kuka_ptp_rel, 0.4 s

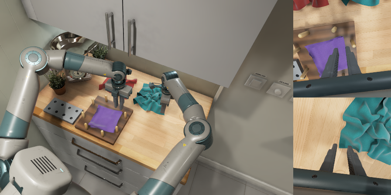R joints 106 21 -112 69 -70 80 -59, 736 -159 52, -1 1 -100, 98 21 0, 29. L joints 120 17 -116 92 -59 76 64, 600 54 116, -5 0 -100, 0 -100 0, 20. Torso joints 650. Base. Camera 15 -303 1092, 57 20 -79, 41 -91 6

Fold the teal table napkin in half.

R: PTP_REL {A1 -0.64, A2 -0.44, A3 -0.41, A4 -0.23, A5 -0.53, A6 -0.52, A7 0.69}
L: PTP_REL {A1 -0.02, A2 -0.02, A3 0.00, A4 -0.06, A5 0.01, A6 0.02, A7 -0.03}
